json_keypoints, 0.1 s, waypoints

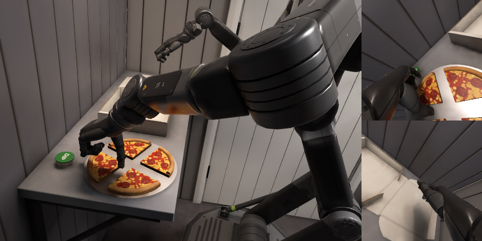R 456 -210 922, 0 0 -100, 98 18 0, 0, tips 65 96 80, 23 80 105, 5 84 111, -13 78 106, -32 69 91. L 449 347 833, 1 0 -100, -100 -1 -1, 60, tips 15 4 124, 16 -97 125, 6 -44 75, -9 -40 66, -22 -39 60. Base. Camera 161 826 1248, 19 -86 -47, -96 -27 12
{"right": {"points": [456.2, -210.1, 1042.3, 446.3, -212.2, 922.3, 465.9, -208.5, 922.3], "thumb": [64.6, 95.9, 79.9], "index": [23.0, 80.2, 104.7], "middle": [4.5, 84.2, 111.0], "ring": [-13.0, 78.2, 106.1], "little": [-31.9, 68.8, 91.1]}, "left": {"points": [447.7, 347.2, 952.9, 409.0, 347.1, 832.5, 488.7, 347.9, 833.3], "thumb": [15.2, 4.2, 124.1], "index": [15.6, -97.5, 125.0], "middle": [6.2, -43.5, 74.7], "ring": [-9.5, -40.3, 66.1], "little": [-21.5, -39.4, 59.6]}, "base": [0.0, 0.0, 0.000]}

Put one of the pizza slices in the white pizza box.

{"right": {"points": [455.8, -209.5, 1042.2, 446.5, -212.4, 922.2, 466.1, -208.6, 922.3], "thumb": [64.0, 96.0, 79.3], "index": [22.9, 81.7, 106.3], "ring": [-12.9, 78.1, 106.0], "little": [-32.2, 69.5, 91.7]}, "left": {"points": [447.7, 347.3, 948.9, 409.1, 346.8, 828.5, 488.7, 348.2, 829.2], "thumb": [15.2, 4.3, 124.0], "index": [15.6, -97.6, 125.0], "middle": [6.0, -43.6, 75.0], "ring": [-9.5, -40.2, 66.1], "little": [-21.4, -39.5, 59.7]}, "base": [0.4, 0.1, 0.000]}
